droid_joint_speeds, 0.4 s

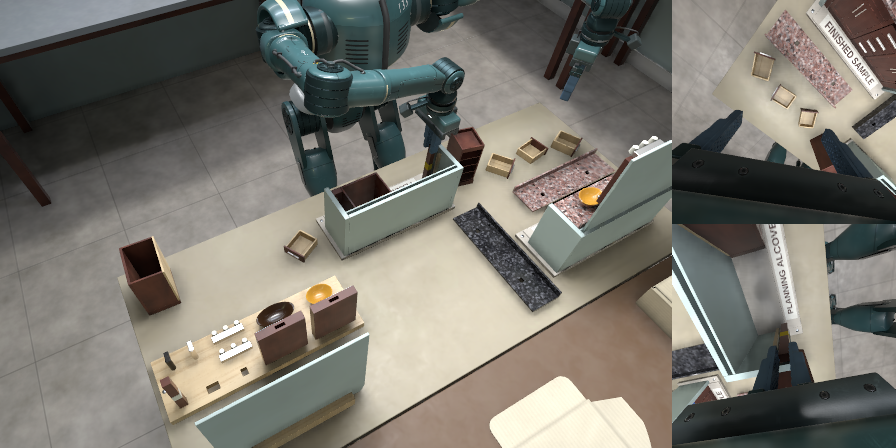R joints 106 8 -104 107 -78 75 5, 342 36 169, 0 0 -100, -100 -1 0, 15. L joints 107 79 -91 105 98 -103 58, 395 412 260, 0 -1 -100, 50 -86 1, 110. Torso joints 379. Base. Camera 1007 -590 1039, -52 28 -81, 47 88 0

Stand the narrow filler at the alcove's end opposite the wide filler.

[-0.02, -0.06, 0.00, -0.09, 0.00, 0.00, -0.02, 0.91, 0.00, 0.00, 0.00, 0.00, 0.00, 0.00, 0.00, 0.00, 0.000, 0.000, 0.000, 0.000]
